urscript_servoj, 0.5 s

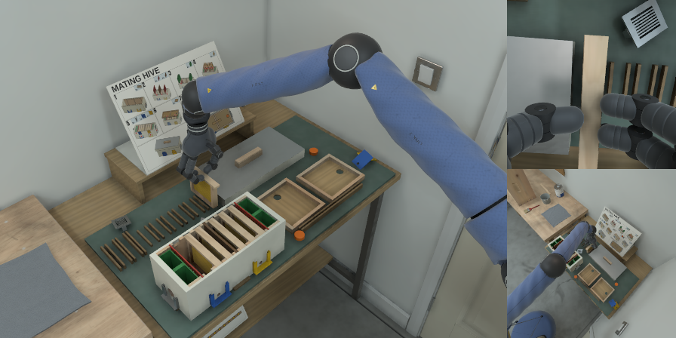R joints -14 117 -38 65 -47 45 63, 399 -1113 133, 1 1 -100, 97 24 1, 13, tips 0 -18 159, 15 17 160, -15 17 160. Torso joints 623. Base. Camera 818 -18 1189, -36 -65 -66, -87 49 -1
servoj([-0.2517, 2.0405, -0.6702, 1.1295, -0.8204, 0.7874, 1.0998])
rq_move(234)
set_thumb([0.000, -0.018, 0.159])
set_index([0.015, 0.017, 0.160])
set_middle([-0.015, 0.017, 0.160])
set_torso([0.623])
set_base([0.000, 0.000, 0.0000])

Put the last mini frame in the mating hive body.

servoj([-0.2038, 2.1351, -0.6808, 1.1598, -0.8849, 0.8503, 1.0850])
rq_move(255)
set_thumb([0.000, -0.014, 0.156])
set_index([0.015, 0.013, 0.159])
set_middle([-0.015, 0.014, 0.158])
set_base([0.000, 0.000, -0.0002])
